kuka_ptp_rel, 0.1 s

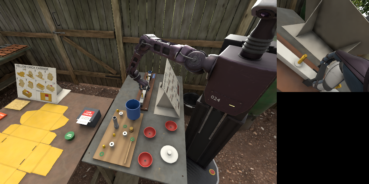R joints 35 100 -115 74 -31 62 -7, 15 -530 98, 1 0 -100, -49 87 0, 47, tips 13 9 104, 21 68 105, 5 68 105, -9 36 47, -18 35 43. Torso joints 733. Base. Camera 622 4 758, -54 -54 -65, -69 73 -3

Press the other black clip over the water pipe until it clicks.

PTP_REL {A1 -0.01, A2 0.03, A3 0.02, A4 0.06, A5 -0.03, A6 -0.02, A7 0.03}
GRIP(31.7)
